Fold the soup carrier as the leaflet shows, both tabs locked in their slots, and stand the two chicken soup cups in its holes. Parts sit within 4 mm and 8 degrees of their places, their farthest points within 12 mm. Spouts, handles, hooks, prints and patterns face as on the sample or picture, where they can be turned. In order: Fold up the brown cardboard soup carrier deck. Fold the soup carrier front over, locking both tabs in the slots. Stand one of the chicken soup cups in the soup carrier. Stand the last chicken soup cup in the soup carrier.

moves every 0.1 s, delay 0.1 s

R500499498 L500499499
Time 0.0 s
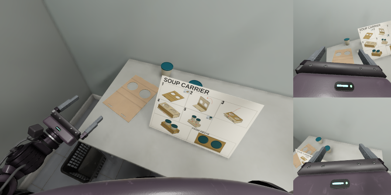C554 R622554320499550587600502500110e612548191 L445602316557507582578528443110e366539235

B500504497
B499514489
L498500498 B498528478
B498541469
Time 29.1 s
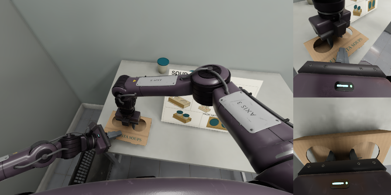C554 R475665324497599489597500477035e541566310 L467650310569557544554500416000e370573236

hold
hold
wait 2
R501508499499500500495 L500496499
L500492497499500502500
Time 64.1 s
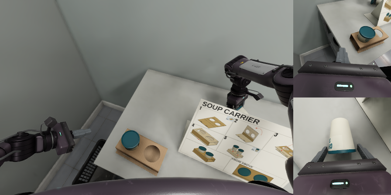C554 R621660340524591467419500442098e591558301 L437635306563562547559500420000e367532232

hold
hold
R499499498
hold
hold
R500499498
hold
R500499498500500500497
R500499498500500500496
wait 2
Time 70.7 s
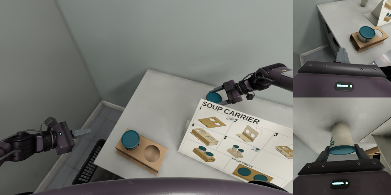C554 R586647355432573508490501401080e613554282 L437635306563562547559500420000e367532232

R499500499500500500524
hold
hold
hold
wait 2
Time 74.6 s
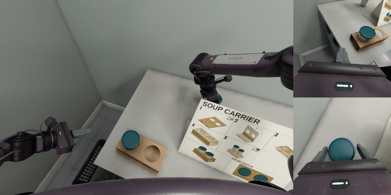C554 R592647355558581505509500400096e587546304 L437635306563562547559500420000e367532232

hold
R500500499500500501497
hold
R501499498500500500497
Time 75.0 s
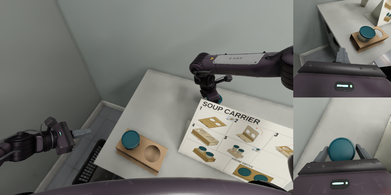C554 R592647355557582505509500400089e587546304 L437635306563562547559500420000e367532232

hold
R501499499500500500497
hold
R500500499500500500497
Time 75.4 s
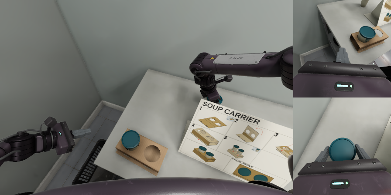C554 R592647355557582505509500400081e587546304 L437635306563562547559500420000e367532232

hold
R500500499500500500497
hold
hold
R501500499500500500496
R501500499500500500508
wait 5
R501492498
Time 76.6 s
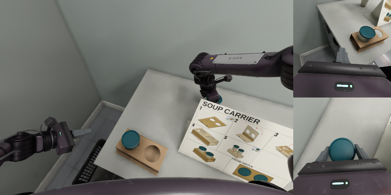C554 R592647355557582505509500400081e587546304 L437635306563562547559500420000e367532232

R501483499
R500470500
R497461501500499500500
R484465510500494500500e491480502
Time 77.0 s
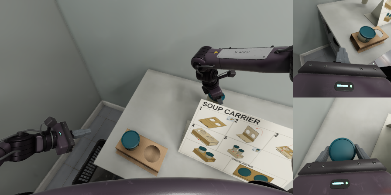C554 R591635355557582506510500400081e589540302 L437635306563562547559500420000e367532232

R471476521500488500500
R461487529500480500500
R455496531501472500500
R452499527501469500500
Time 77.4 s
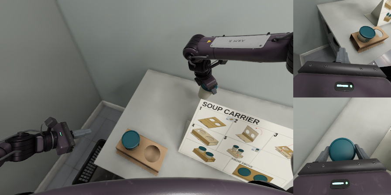C554 R573630369552582525544500410081e582535305 L437636306563562547559500420000e368533232

R451499521501468500500
R448498515501467500500
R446498509500467500500
R445499503500468501500e497500501
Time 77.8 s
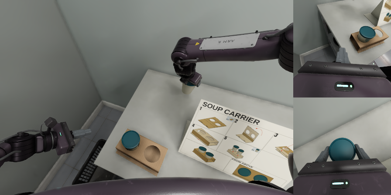C554 R552630375536582545579500438081e577533306 L437635306563562547559500420000e367533232

R445499498500468501500e500500500
R447499492500468500500
R447498486500468501500
R451499476500468501500
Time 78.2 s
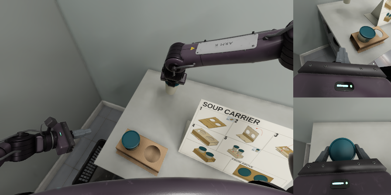C554 R524629371506582557599500489081e578532306 L437635306563562547559500420000e368533232

R457499467500468501500
R468499457500468500500e521502492
R477498450500468500500e529503488
R484499446500468501500e534506484
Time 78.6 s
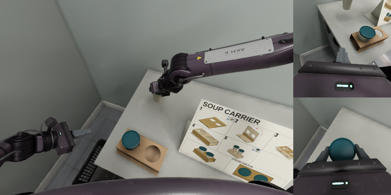C554 R510629352478582553592500538081e587532302 L437635306563562547559500420000e368533232

R488500445500468501500e535511482
R490501444499468500500e534516481
R491500444499467500500e531515480
R492501443499467501500e527516480
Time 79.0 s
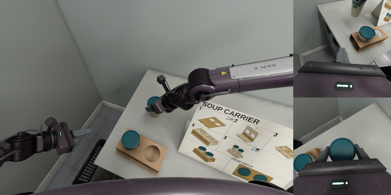C554 R505630328455582536563500578081e601537294 L437635306563562547559500420000e367533232

R494501442500468501500e523515481
R495501442500468500500e517511485
R496501442500468500500e511512489
R496501443499468500500e506510494
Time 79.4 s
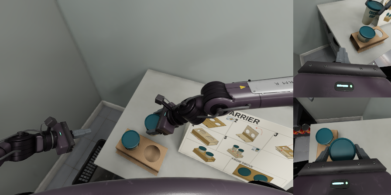C554 R502630303443582511518500598081e609543287 L437635306563562547559500420000e367533232

R497501447499469500500e500503500
R498501458500476500500e496498504
R499500472500485500500
R500499486500493500500
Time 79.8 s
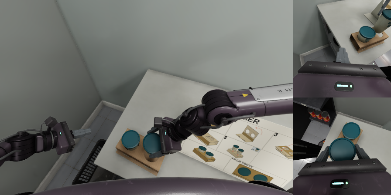C554 R501631287443582492486500599081e609543287 L437635306563562547559500420000e367533232

hold
hold
R501499499500500500500
R501500499
R501505499
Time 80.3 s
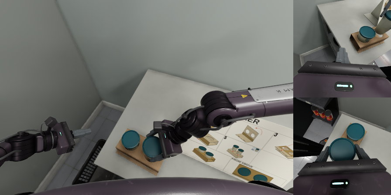C554 R501631287443582492486500599081e609543288 L437635306563562547559500420000e367533232

R501511499500499500500
R502520500e500517502
R502527500e499524502 Le500501501
R502526499500499500500
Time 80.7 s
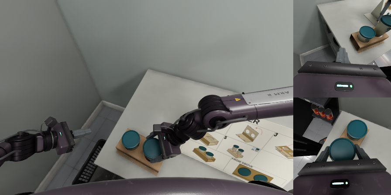C554 R501640287443582491485500599081e608550289 L437635306563562547559500420000e368532233

R501520499
R501512499
R501505499
R501501499
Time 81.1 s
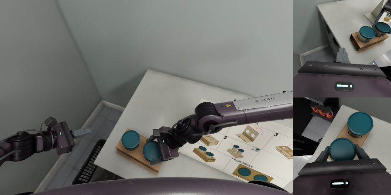C554 R501646287443582490484500599081e607553290 L437635306563562547559500420000e368532233

hold
hold
R501501499500500500520
hold
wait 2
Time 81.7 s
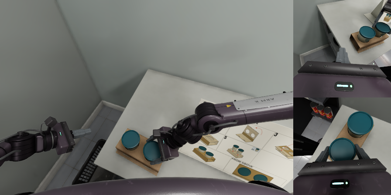C554 R501646287443582491484500599085e607553290 L437635306563562547559500420000e367533233

R500500499
hold
R501494499
R503486499
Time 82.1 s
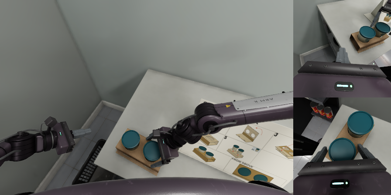C554 R501646287443582490484500599101e607553290 L437635306563562547559500420000e367532233

R505473501
R506459503
R504452506500500500510
R500451510e506475492
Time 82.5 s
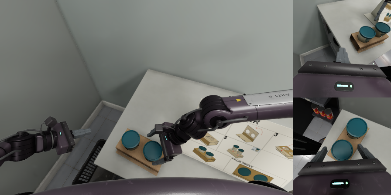C554 R503632288443582491484500599101e611545285 L437635306563562547559500420000e367532233

R499458511e502476495
R499470509
R499483505
R500493502
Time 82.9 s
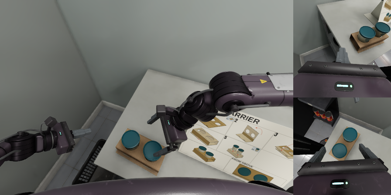C554 R502616293443582491484500599110e612538283 L437635306563562547559500420000e368532233

hold
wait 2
L501499499500500500540
L501499499500500500540
L501499499500500500540
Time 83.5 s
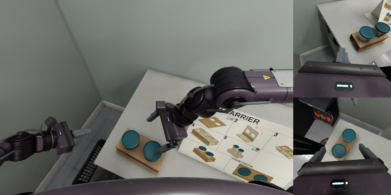C554 R502615293443582491484500599110e612538283 L437635306563562547559500420000e367532233

L500499499500500500540
L500499499500500500540
L501500499500500500540
L501500499500500500540
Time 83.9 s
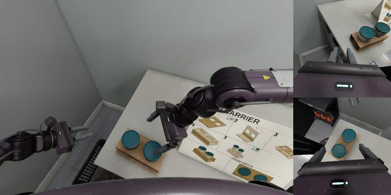C554 R502615293443582491484500599110e612538283 L437635306563562547559500420051e367532233

L501499499500500500540
L501499499501500500540
L501499499501500500527
hold
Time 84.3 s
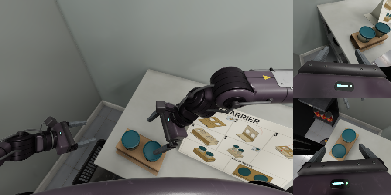C554 R502615293443582491484500599110e612538283 L437635306563561547559500420100e367533233

hold
hold
hold
hold
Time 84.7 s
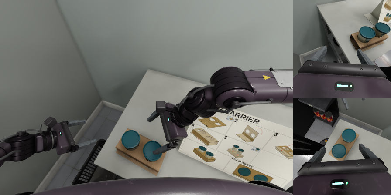C554 R502615293443582491484500599110e612538283 L437635306563561547559500420100e367533233

hold
L500499499
hold
hold
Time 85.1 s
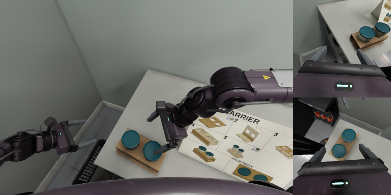C554 R502615293443582491484500599110e612538283 L437635306563561547559500420100e367532233

hold
hold
hold
hold
L501499499
done
